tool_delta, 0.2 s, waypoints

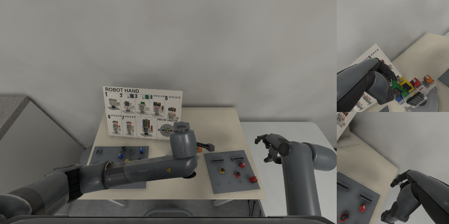R 420 628 265, -1 100 -1, 1 1 100, 46, tips 17 4 124, 27 89 125, 6 44 74, -13 40 66. L 62 583 296, 0 100 1, -4 1 -100, 18, tips 17 -30 123, 25 -64 125, 6 -64 124, -14 -43 56. Base. Head 0 53. Camera 801, 0 79 61, 100 0 0

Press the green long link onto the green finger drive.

R500500500500500500501t500499500i500500500m500500500r500500500 L499500501501501500485t501489497i499506498m500506498r500500500 B500500500
